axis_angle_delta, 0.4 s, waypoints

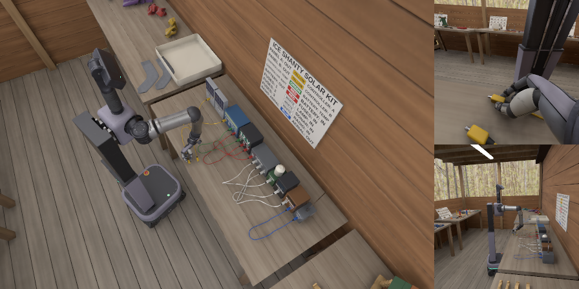R 240 -276 811, -34 -60 -72, -87 50 0, 3, tips 13 26 104, 14 47 105, 5 37 60, -8 34 54. Base. Camera -215 -951 2340, 38 35 -86, 69 -72 1

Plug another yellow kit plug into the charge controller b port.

position: 0.3 0.0 2.8; rotation: 0.57 0.81 0.11 0.1; gripper: 0.0; thumb: 0.1 1.4 -0.5; index: 0.1 -1.4 -0.6; middle: 0.0 0.0 -0.4; ring: 0.0 0.0 -0.3
base: -0.1 0.0 0.0
